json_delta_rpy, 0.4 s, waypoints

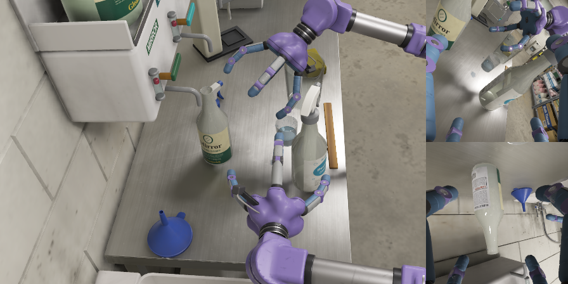R 758 -485 198, 71 47 -53, 1 74 67, 165, tips 0 -92 179, 92 0 179, 0 92 179, -92 0 179. L 714 -212 165, -9 -97 -24, -7 -24 97, 195, tips 0 110 179, 110 0 179, 0 -110 179, -110 0 179. Camera 728 505 1093, 11 -67 -73, -99 -3 -13

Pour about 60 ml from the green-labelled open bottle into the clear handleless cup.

{"done": true}
